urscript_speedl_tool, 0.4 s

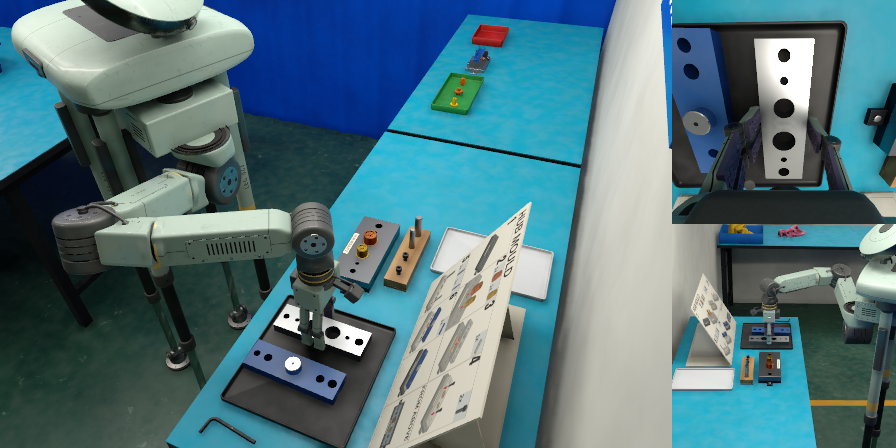R -63 788 616, 0 100 0, 43 0 90, 56. Base. Camera 1620, -3 65 76, 100 4 0

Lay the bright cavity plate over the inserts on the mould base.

speedl(in_tool([-0.002, 0.001, -0.023, 0.00, 0.00, 0.00]), a=5)
rq_move(157)
set_base([0.000, 0.000, 0.000])
